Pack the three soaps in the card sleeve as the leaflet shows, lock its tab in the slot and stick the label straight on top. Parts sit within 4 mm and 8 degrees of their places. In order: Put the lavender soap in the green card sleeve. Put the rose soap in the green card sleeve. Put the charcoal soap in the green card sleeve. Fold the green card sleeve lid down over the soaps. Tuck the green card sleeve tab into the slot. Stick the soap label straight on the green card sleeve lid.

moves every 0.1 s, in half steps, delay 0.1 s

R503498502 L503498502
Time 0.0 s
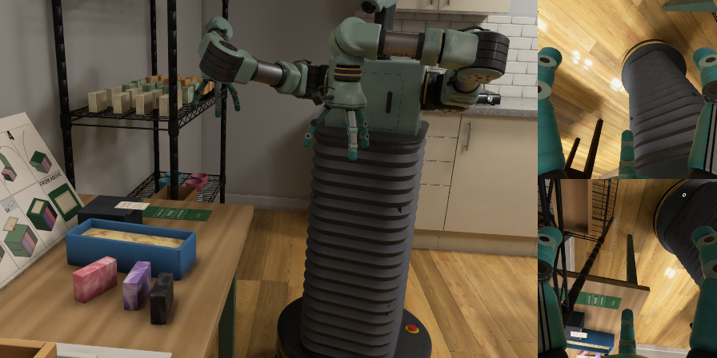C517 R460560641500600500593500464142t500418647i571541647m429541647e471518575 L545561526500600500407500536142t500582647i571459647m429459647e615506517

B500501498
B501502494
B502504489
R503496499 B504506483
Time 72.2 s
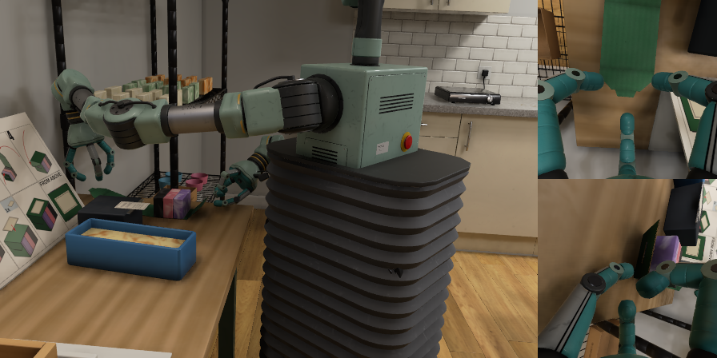C517 R470612565438552441426437524009t500500646i516509608m483509609e565605632 L389598562523597498546487412058t500537639i532482639m468481639e427550514

L513550498
L517536499e505524491
L524518498
L530504497501500503500
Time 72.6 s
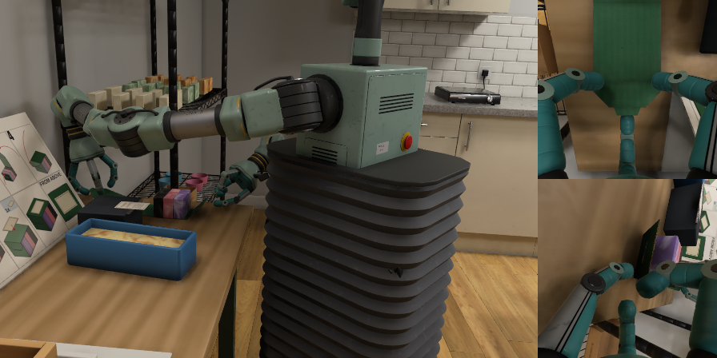C517 R470612565438552441426437524009t500500646i516509608m483509609e565605632 L391606562526596498541487410058t500537639i532482639m468481639e429555517

L528484496501500505500
L527464498502500508500
L530448497502500513500
L535440496501500517500
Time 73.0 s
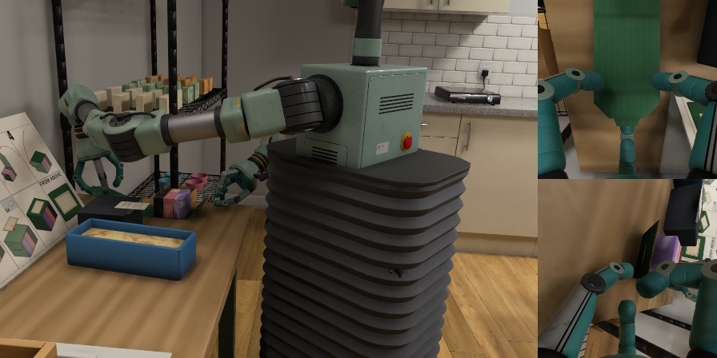C517 R470612565438551441426437524009t500500646i516509608m483509609e565605633 L395604561523597498541489409058t500537639i532482639m468481639e428556510

L531454495501500514500
hold
hold
hold
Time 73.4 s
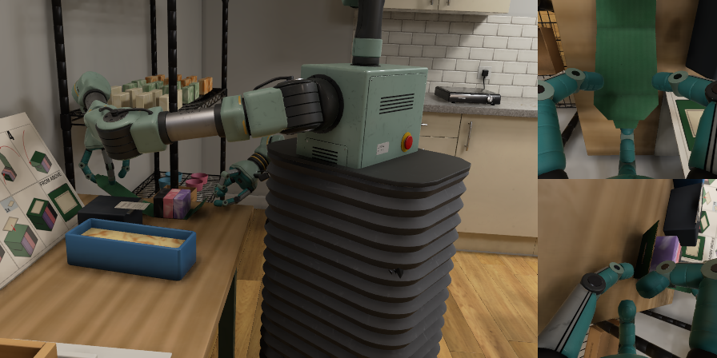C517 R470612565438551441426437524009t500500646i516509608m483509609e565605633 L399598561515599499542492409058t500537639i532482639m468481639e427553503

hold
hold
L527470498502500508500
L551448496502500515500
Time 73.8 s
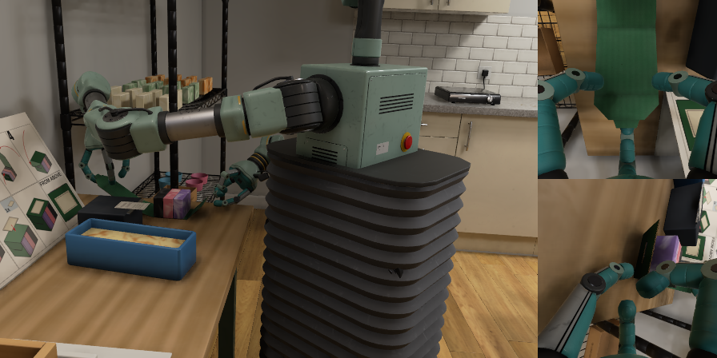C517 R470612565438552441426437524009t500500646i516509608m483509609e565605633 L399598561516599499542492409058t500537639i532482639m468481639e427553503

L579430494502500520500
L595430490500500519500
L607436490501500514500
L614446490500500512500e498464473
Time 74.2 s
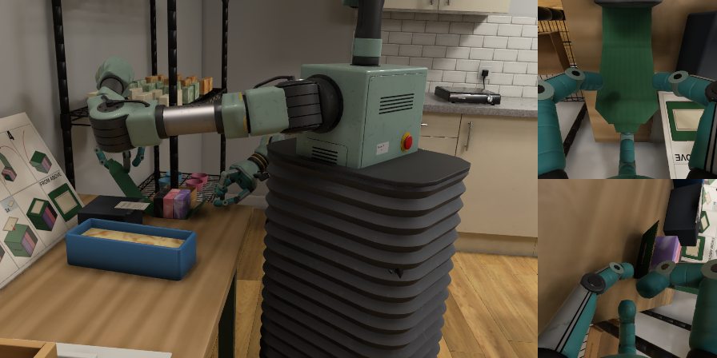C517 R470612565438551441426437524009t500500646i516509608m483509609e565605633 L411587560504600500542498409058t500537639i532482639m468481639e426548495

L618458490500500507500
L617468489
L617480489500500496500
L612490489499500490500
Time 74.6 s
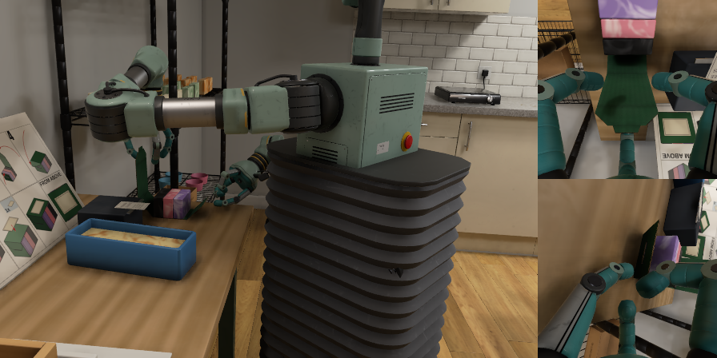C517 R470612565438551441426437524009t500500646i516509608m483509609e565604632 L430581558499600500542501409058t500537639i532482639m468481639e426541491

L609502489498500487500
L604512491498500487500
L594524492498500487500e501522514
L581534493498500487500
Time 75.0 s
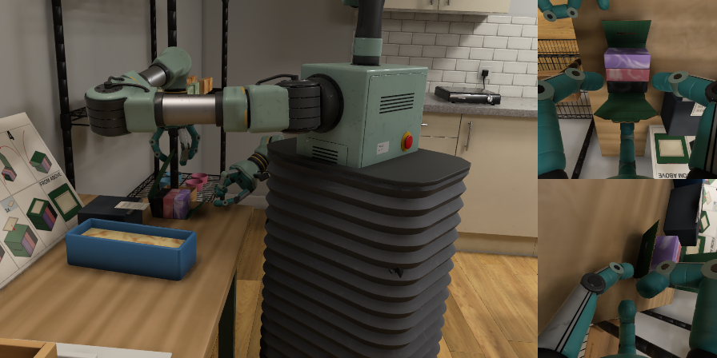C517 R470612565438552441426437524009t500500646i516509608m483509609e565604632 L448582556505600500542498409058t500537639i532482639m468481639e425539491

L569544495498500487500
L554546495499500490500
L533516496
L513478498
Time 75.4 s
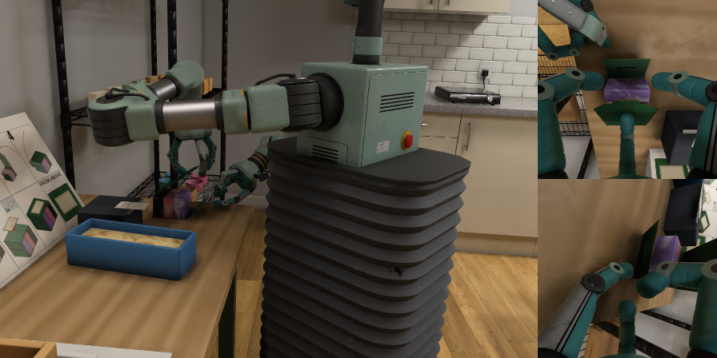C517 R470612565438552441426437524009t500500646i516509608m483509609e565604632 L458589555512599499542494410058t500537639i532482639m468481639e426545493

L499442502501500503500m500500499
L490424501500500507500t500498498i497502495m504502495
Re499500502 L480416502502500513500t500488494i490506494m510506494e498436508
L467416504502498515500i490506495m510506495e500438504
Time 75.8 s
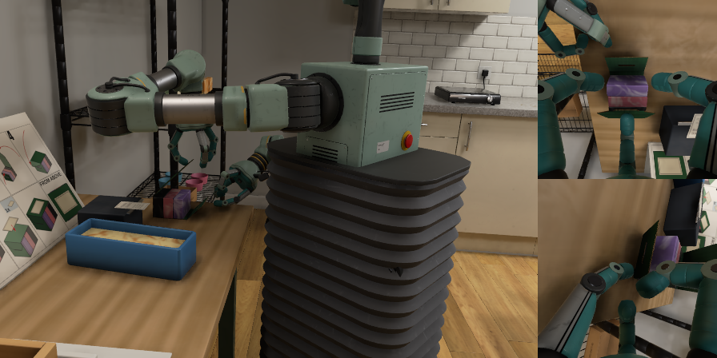C517 R470612565438551441426437524009t500500646i516509608m483509609e565604632 L458581556510600499542495409054t500536638i530483636m470482636e425539494

L447428506501482517500t500491496i492505498m508505498e502442497
L429444506500462519500m505503499e503450490
L413460508502446520500t500498500e503466488
L404472507504438521500t500500501m501500500
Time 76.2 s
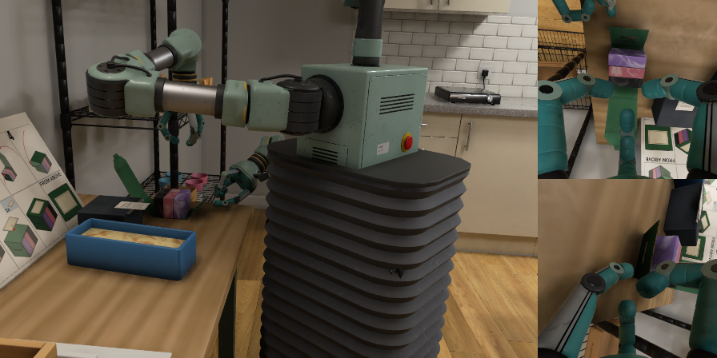C517 R470612565438552441426437524009t500500646i516509608m483509609e564605633 L448569556500600500553500415032t500525633i521488633m479488633e425529493

L399482509505434522500t500507501i496502498m503502498
L397490508507434523500t500498500i499500500m500501500
L396498509512434523500t500497499m499500500
L396506509513434524500m499499501
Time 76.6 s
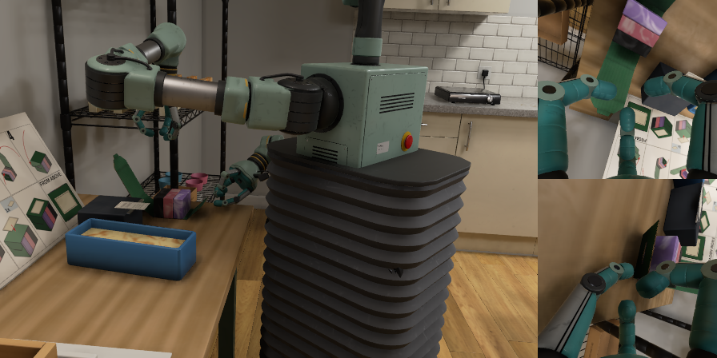C517 R470612565438552441426437524009t500500646i516509608m483509609e565604632 L430567558488599501580511441030t500527633i519489632m481489632e426525491

L399514509514434523500i501499500
L403520509515438521500e497534505
L419522507515446518500e497536505
L438520507514458516500e498530503
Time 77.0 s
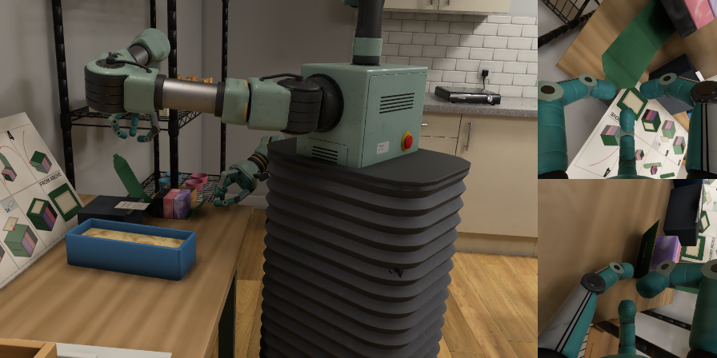C517 R470612565438552441426437524009t500500646i516509608m483509609e565604632 L412570560475597502594525476030t500523633i520488632m480488633e426527490

L463512503
L485504502506488506500
hold
hold
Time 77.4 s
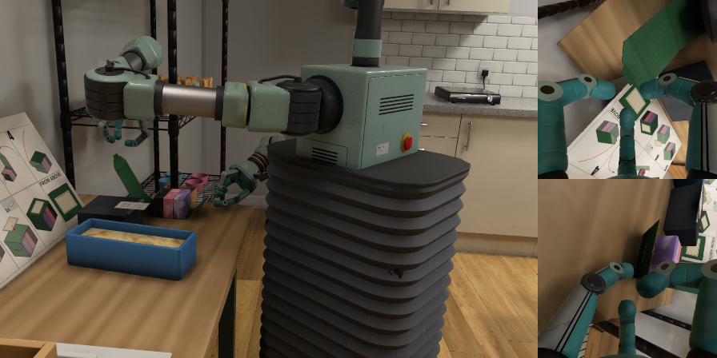C517 R470612565438552441426437524009t500500646i516509608m483509609e564605633 L406572560470595503595531492030t500523632i520488632m480488633e426531490

hold
L486524501
L470548503
L467558504
L476548504t500497500i498502500m503502500
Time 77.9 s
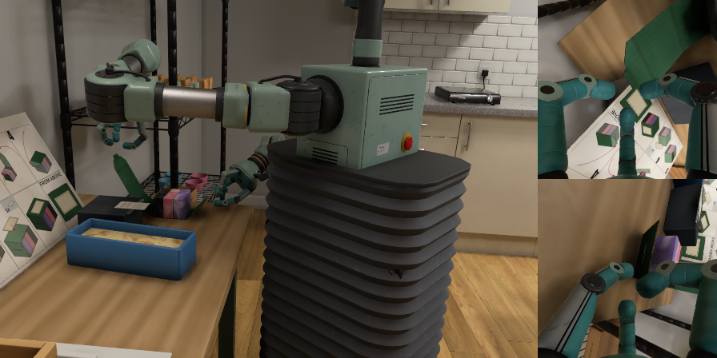C517 R470612565438551441426437524009t500500646i516509608m483509609e564605633 L403576560469595503595531492030t500523632i520488632m480488633e425533490

L489532503t500498499i497502499m503502498
L496520500t500497500i498502500m503502500
L500512500501500503500t500496500i496502500m503502500
L500506500500500504500m503502501
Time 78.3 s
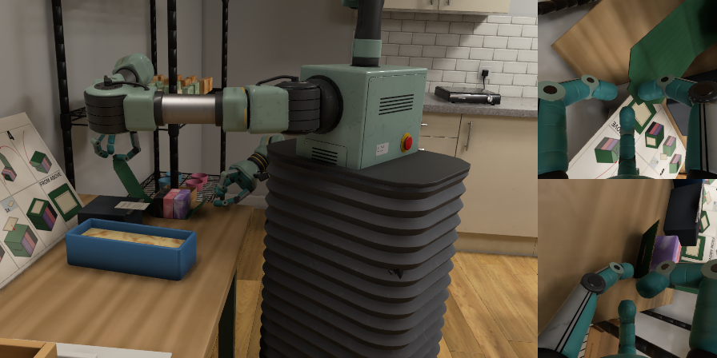C517 R470612565438552441426437524009t500500646i516509608m483509609e564605633 L400583561469595503595531492025t500521632i518490632m483490632e425538490

L502504501500500507500t500496500i496502500m504502500
L503504499t500496500i496502500m504503500
L504506500500500507500t500496500i496502500m504503500
L500506500500500512500t500496500i496502500m504503500
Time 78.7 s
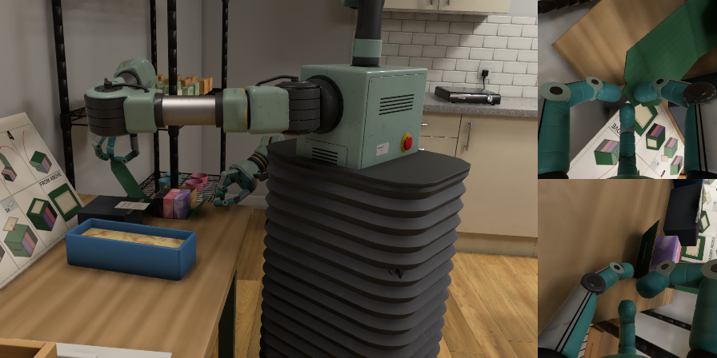C517 R470612565438552441426437524009t500500646i516509608m483509609e564605633 L399584561467594503594533492016t500516632i514492632m486492633e425539490

L495512501501500522500t500502500i496503500m499500500
L485518502503500530500i496503500
L477526503504500535500i496503500
L474530501503500537500i495503500m499499500
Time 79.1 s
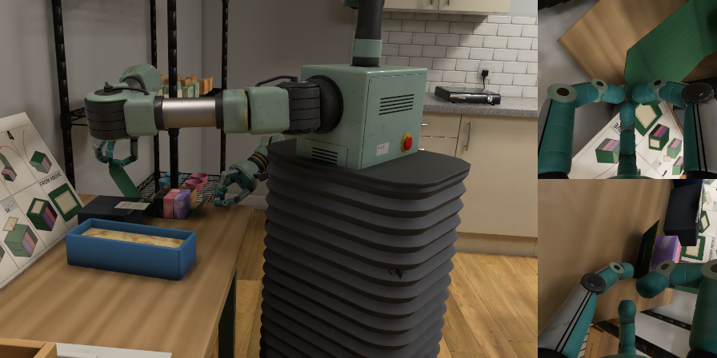C517 R470612565438552441426437524009t500500646i516509608m483509609e564605633 L398586561457590503590543492011t500515632i510494633m488493633e426542489

L476534502504500535500i495503499
L477534503504502533500t500498500i498501498m502501499
L477538503503502525500t500496498i497502496m505503497
L480538502502500520500t500494497i495504495m508504495
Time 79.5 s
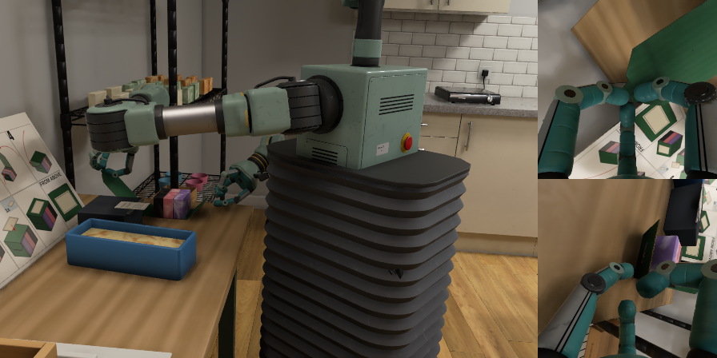C517 R470612565438552441426437524009t500500646i516509608m483509609e564605633 L393592561440580505580560493009t500517632i506496633m487493633e426548488

L487528502t500496498i497503497m505503497
L497510501500500504500
L512480500499500495500t500501501i500501499m501500500
L523456497499500486500t500503502i506497500m497498501
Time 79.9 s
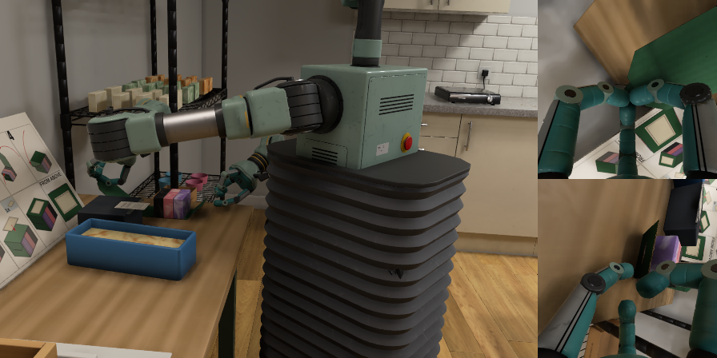C517 R470612565438552441426437524009t500500646i516509608m483509609e564605633 L389597562434575506574567494002t500512630i505497631m492495630e427552488

L530442497498500473500t500506502i510494501m493496502
L533440496497500466500t500505503i509495501m495497502
L529448499496500460500t500510502i513493501m491495502
L524456498496500460500t500504501i505497501m496498501
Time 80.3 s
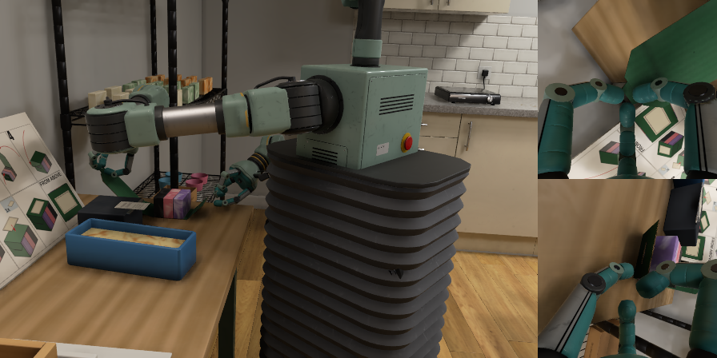C517 R470612565438551441426437524009t500500646i516509608m483509609e564605633 L393590561443582505582557493014t500516632i512493632m487493632e426547488

L519460500497500470500t500510500i510495500m490494500
L514462499496506484500t500513502i514492505m485491505
L508462498488526488500t500516509i517490512m482490512
L505464496480550483500t500519514i514492512m486492512
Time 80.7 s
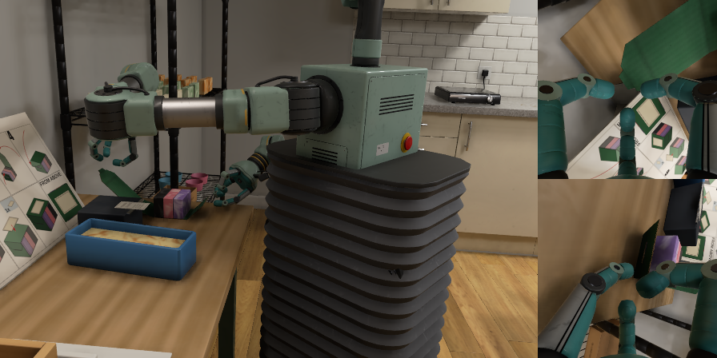C517 R470612565438552441426437524009t500500646i516509608m483509609e564605633 L397584561459591504591541491037t500527633i523487633m477487633e426540490

L499462495473568479500t500513511i511494509m489494509e499494513
L494464494472576476500i505497504
L488466493475578476500t500504502
L485470491478580475500t500501499
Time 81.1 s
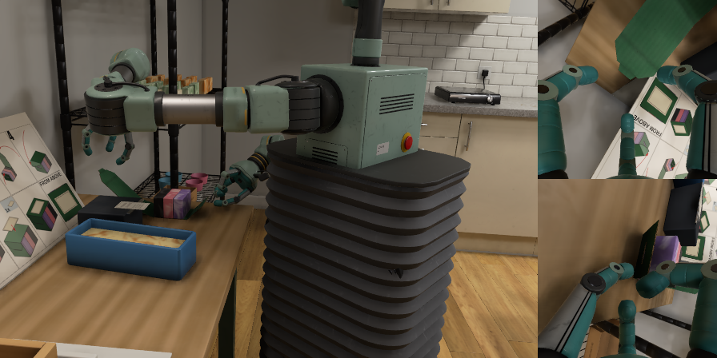C517 R470612565438551441426437524009t500500646i516509608m483509609e564605633 L397578560471596503586528457074t500545647i539477646m461478646e425538491

L480472490482582475500
L476476490485582475500
L472480488488582474500
L470486489490582475500
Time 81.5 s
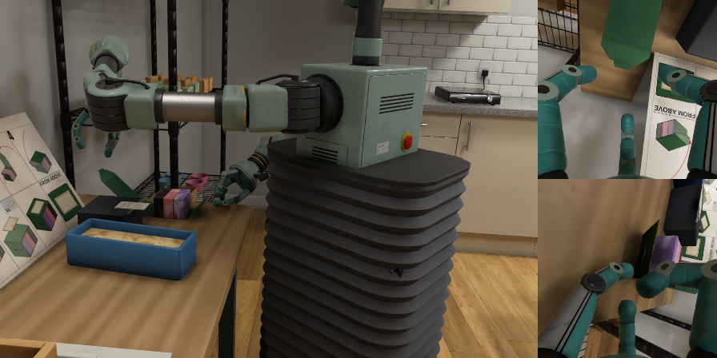C517 R470612565438552441426437524009t500500646i516509608m483509609e565605632 L394574559487599502559509420076t500546646i540477647m460477647e425537494

L468494490494582475500
L470500491498580476500e498494553
L475504494500570477500e500490549
L482504496501556482500e502492543
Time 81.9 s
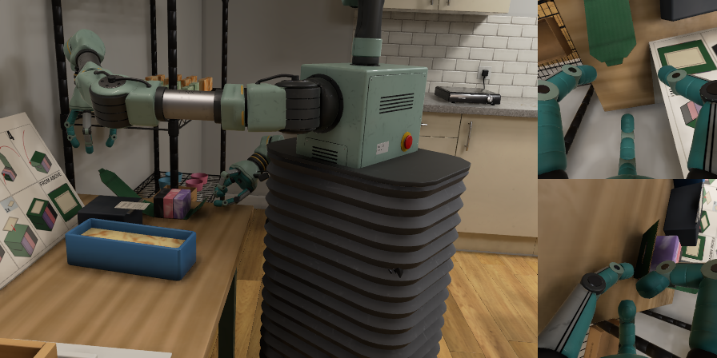C517 R470612565438552441426437524009t500500646i516509608m483509609e565604632 L389573557503600500517500401076t500546646i540477647m460477647e425536501

L492502498501534491500e501498533
Le500502519
L503496499
hold
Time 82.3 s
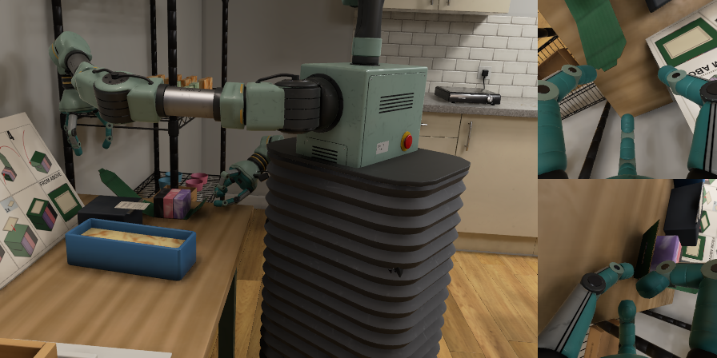C517 R470612565438552441426438524009t500500646i516509608m483509609e565604632 L386575556511599499492500400076t500546646i540477647m460477647e425535506

L503496499
hold
L504498500500492500500t500493494i493504492m507504492
L505502503497480501500t500489490i490506488m511506488
L509508505496462502500t500487487i489506487m511506487
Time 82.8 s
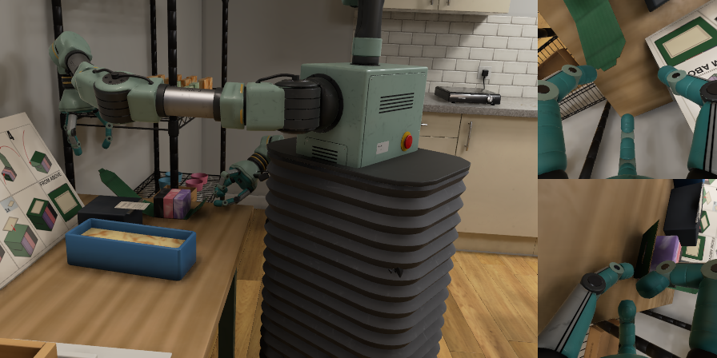C517 R470612565438552441426437524009t500500646i516509608m483509609e565604632 L386575556511599499492500400072t500544645i538478645m462478646e425535506

L511514509495448501500t500488491i490506492m510506492
L512518507495436501500i490506497m510505497
L511518509493432503500t500496499i495503499m508504499
L512518507493430503500t500498500i496503500
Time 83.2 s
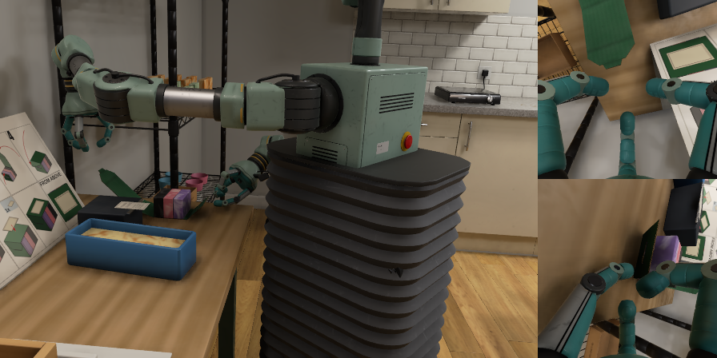C517 R470612565438552441426437524009t500500646i516509608m483509609e565604632 L387577558510599499518497402041t500529633i524486633m475486633e425535505

L513520510493430503500t500496500
L512520507495430501500t500505502i497502499m502502499
L511522509495430501500t500499498i494503497m505503497
L510520506495430501500t500498499i498501499m501501499
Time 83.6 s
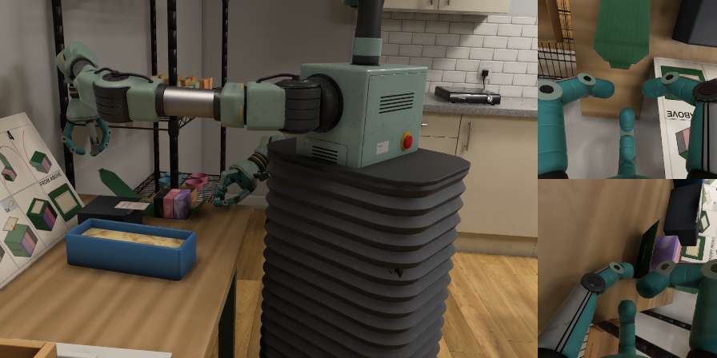C517 R470612565438552441426437524009t500500646i516509608m483509609e565604632 L388581559509600499556494417032t500526633i521489633m480488633e425535504

L510522506493430503500t500493498i497501499m503502499
L509520505495430504500t500493498i496502498m504502498
L509522505495430504500t500498500i502498501m497498501
L509522505496430502500t500501501m496498502
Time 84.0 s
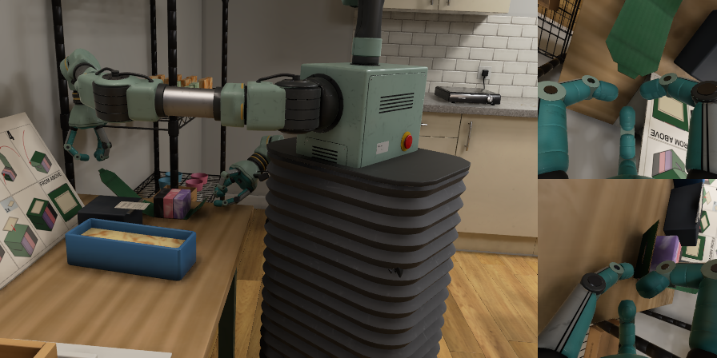C517 R470612565438552441426437524009t500500646i516509608m483509609e565604632 L389585560508600499584493447024t500522631i516490631m484491631e425535503

L507522504495430501500
L507522504496442502500t500501501
L505522503497462501500
L506520501
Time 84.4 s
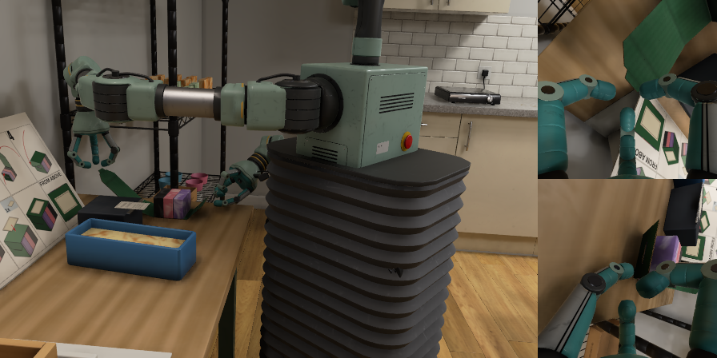C517 R470612565438552441426437524009t500500646i516509608m483509609e565604632 L390590561507600499598493484029t500523632i519488632m480489633e425535503

L504514500500494500500
L504508500
hold
hold
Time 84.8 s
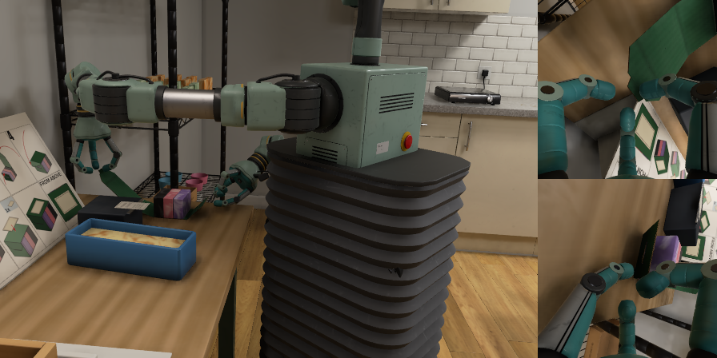C517 R470612565438552441426437524009t500500646i516509608m483509609e565604632 L390593561507600499599493492029t500523633i519488632m480489633e425536503

hold
L504502500
L504508500t500499500m501500500
L506508501t500497499i497502499m504502498
L506504501t500497500i498502500m503501500
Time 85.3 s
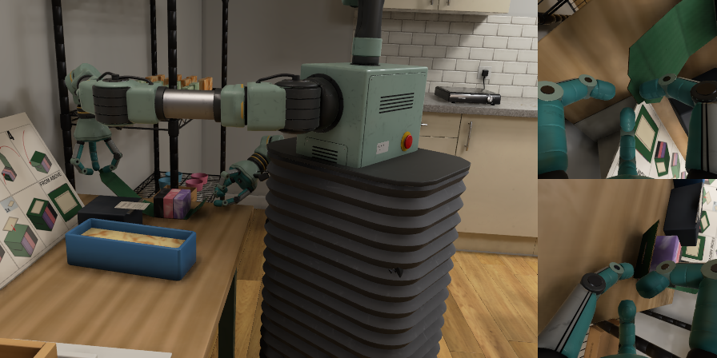C517 R470612565438552441426437524009t500500646i516509608m483509609e565604632 L390594561507600500599493492029t500523633i519488632m480489633e425537502

L507500500501500503500t500498499i499501499m502501499
L507498500t500497499i496502498m504502498
L507496500500500504500t500501500i500500501m500501500
L507496500t500499499i498501499m502502499
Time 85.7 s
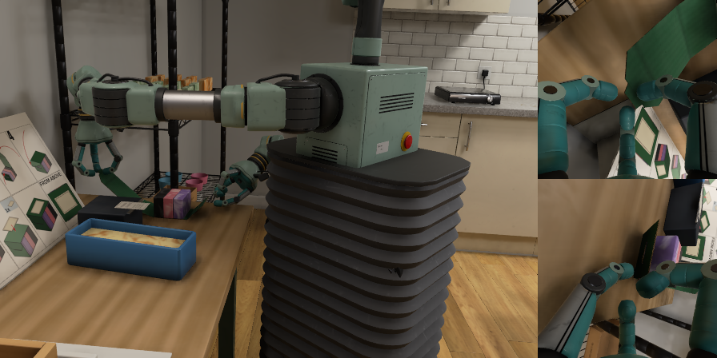C517 R470612565438552441426437524009t500500646i516509608m483509609e565604632 L391595562507600500599493492023t500520632i517490631m483490632e425537502

L507496500500500504500t500498501i499501502m501501502
L507498500t500499500i499501500m501500500
L507498500501500503500t500498500i497502499m503501499
L507498500501500503500t500496501i496502501m504502501
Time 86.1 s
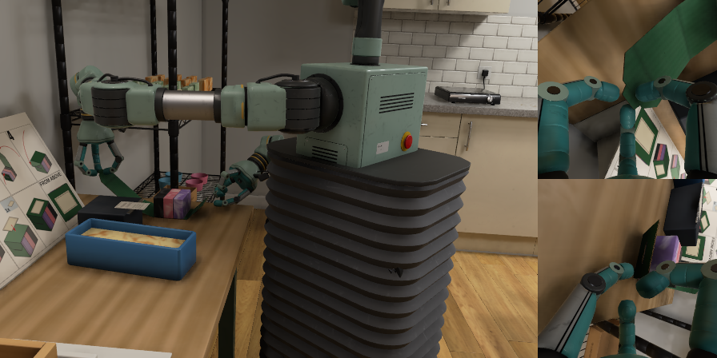C517 R470612565438552441426437524009t500500646i516509608m483509609e565604632 L392595562504600500600495492019t500518632i515491632m485492632e425537501

L507496500501500505500i497502501m503502501
L507496500t500499501i497502501m500500501
Lt500502500i496503500m498499500
L505498499501500503500t500499499i499501499m501501499
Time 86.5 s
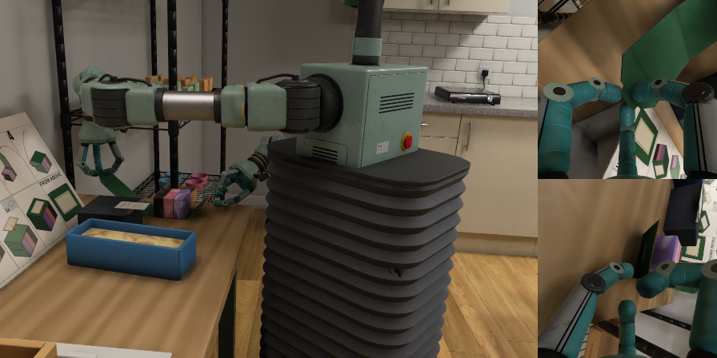C517 R470612565438552441426437524009t500500646i516509608m483509609e565604632 L392595562502600500600498492013t500515633i512493633m488493633e425537499

L505498499500500504500t500497498i497502497m504503497
L503498499t500495498i497502497m506504497
L503498499
hold
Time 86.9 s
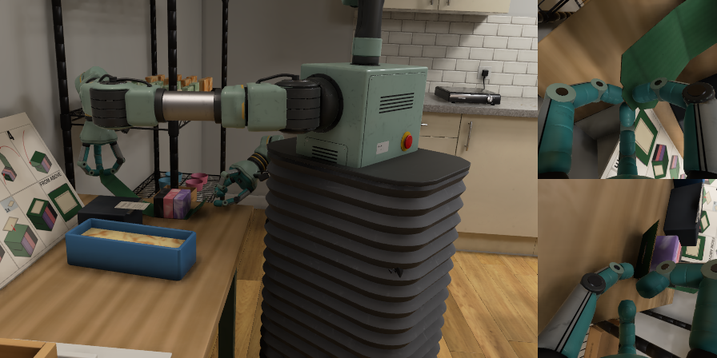C517 R470612565438552441426437524009t500500646i516509608m483509609e565604632 L393595561500600500600500492009t500515632i510494631m489494631e425538499

hold
Lt500497499i498501499m502501499
hold
Lm502502499
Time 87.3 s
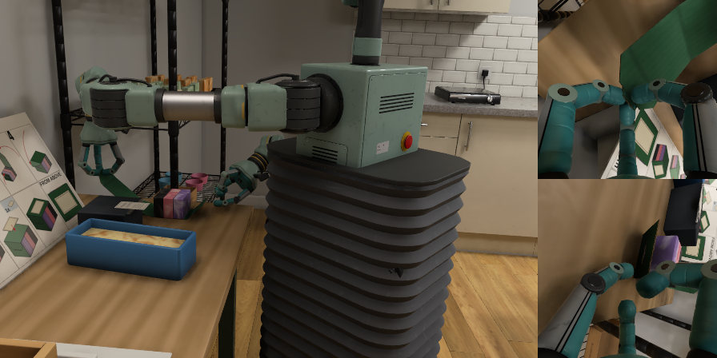C517 R470612565438552441426437524009t500500646i516509608m483509609e565604632 L392595561500600500600500492006t500513632i509495631m491495631e425538499

Li498502499m503502499
hold
Lt500497499i498502499
hold
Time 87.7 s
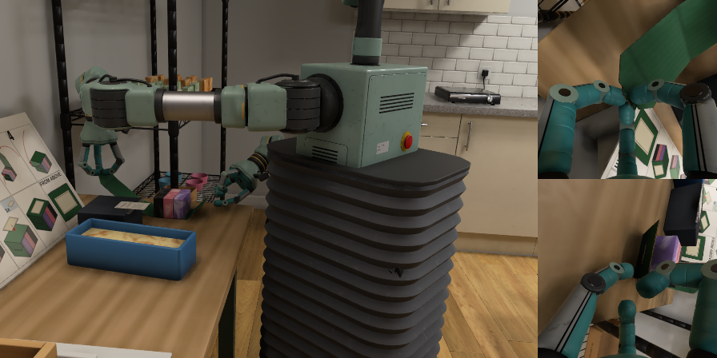C517 R470612565438552441426437524009t500500646i516509608m483509609e565604632 L392595561500600500600500492004t500512631i508495631m493495631e425538499

Li498502499
Li497502499m502502499
hold
Lt500497499i497502498m503502498
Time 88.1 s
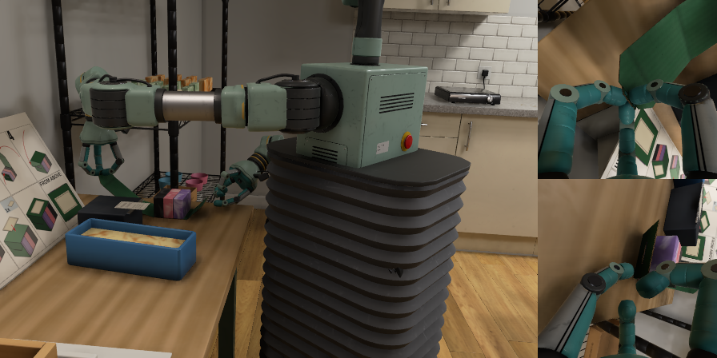C517 R470612565438552441426437524009t500500646i516509608m483509609e565604632 L392595561500600500600500492003t500511631i507495631m493495631e425538499

hold
L503496499501500503500i496502497m504503497
L503496499502500513500t500497498
L503496499502500527500t500496498i496503497m505503497
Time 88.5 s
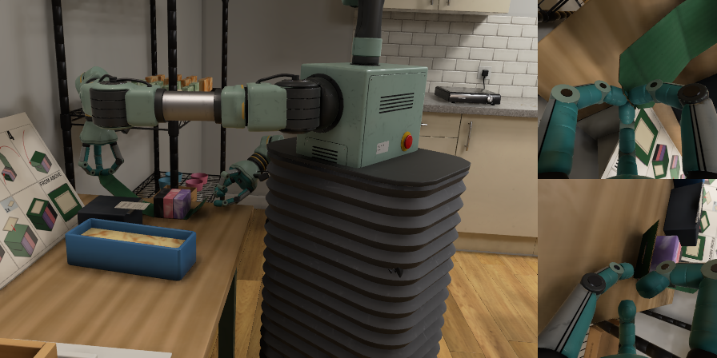C517 R470612565438552441426437524009t500500646i516509608m483509609e565604632 L392595561500600500600500492002t500511632i507495631m493495631e425538499

L503498499503500537500
L503498499504500544500t500497499i497502498m503502498
L503498499504500547500
L500500500504500547500
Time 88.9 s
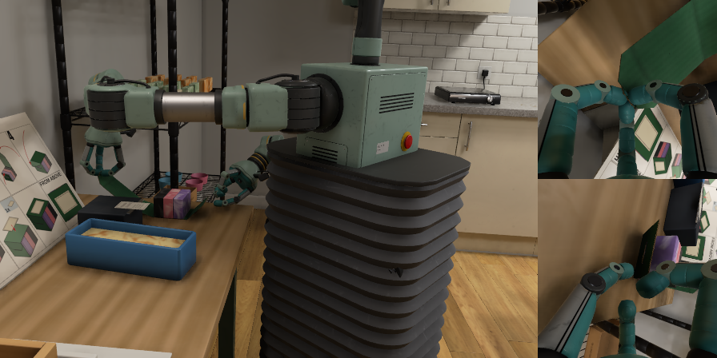C517 R470612565438551441426437524009t500500646i516509608m483509609e565604632 L392595561482598501598518492002t500510632i507495632m493495632e425538494

L502500501504500547500
L502500501505500543500t500497498i496503497m504503497
L502498501503500530500
Lt500496498i494504496m505504496
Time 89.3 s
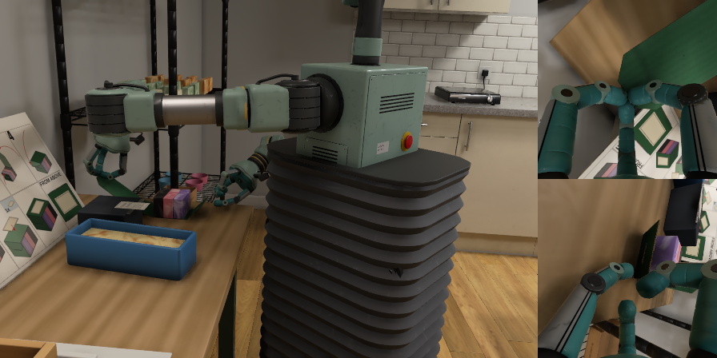C517 R470612565438552441426437524009t500500646i516509608m483509609e565604632 L391596561457590503590544493002t500510631i507495632m493495632e426540490

L502498501500500507500
hold
hold
Li494504495m506504495
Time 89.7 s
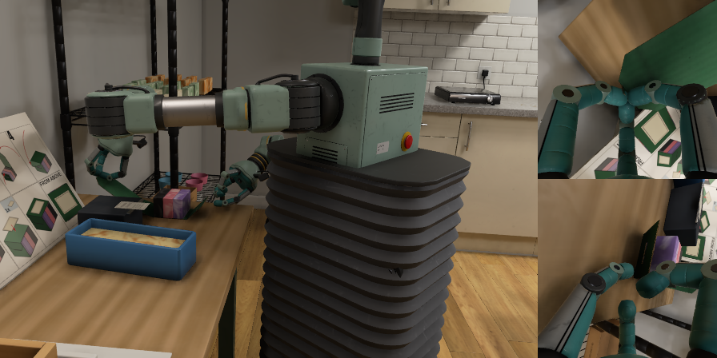C517 R470612565438552441426437524009t500500646i516509608m483509609e565604632 L391596562450587504586550493001t500509631i506496632m493495632e426541489

L504496500501500505500
L505498499501500517500
L505500499502500532500
L505500499502500539500
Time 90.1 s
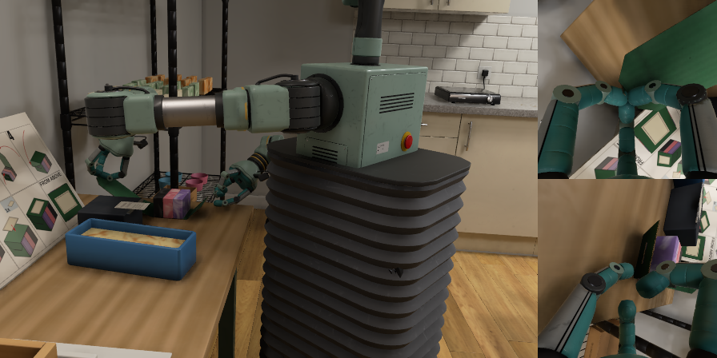C517 R470612565438552441426437524009t500500646i516509608m483509609e565604632 L391596562447585505585553493001t500509631i506496632m494495631e426541489

L507498500504500535500
L505498499503500523500
L503496499500500504500i495504496m505504496
L500494500499500483500t500499500i499501498m501502498
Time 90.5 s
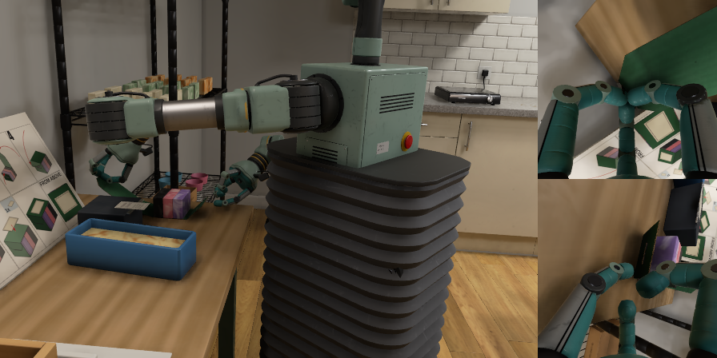C517 R470612565438552441426437524009t500500646i516509608m483509609e565604632 L391596562432573506573568494000t500509631i506496632m494495632e426544489

L499490502497500466500t500506501i506497500m494497500
L497486501496500456500t500509502i509496501m491496501
L499484502496500453500i509496501m491496501
L500482500496500453500t500510501i510495501m490495501
